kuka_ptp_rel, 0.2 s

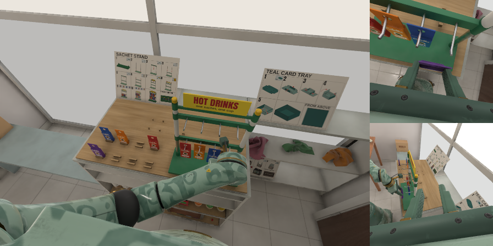R joints 43 73 -20 86 -75 92 69, 460 -384 584, 38 84 -40, 90 -22 39, 31. L joints 22 -6 -59 82 26 -104 92, 393 -63 171, 44 1 -90, 1 -100 -1, 47. Torso joints 600. Base. Head 12 50. Camera 90 16 774, 63 13 -77, 21 -98 0

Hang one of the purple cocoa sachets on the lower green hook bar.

R: PTP_REL {A1 0.01, A2 -0.05, A3 -0.02, A4 0.12, A5 -0.05, A6 -0.11, A7 0.14}
L: PTP_REL {A1 2.85, A2 -1.53, A3 -5.52, A4 -4.58, A5 -2.35, A6 3.66, A7 4.21}
L: GRIP(41.3)
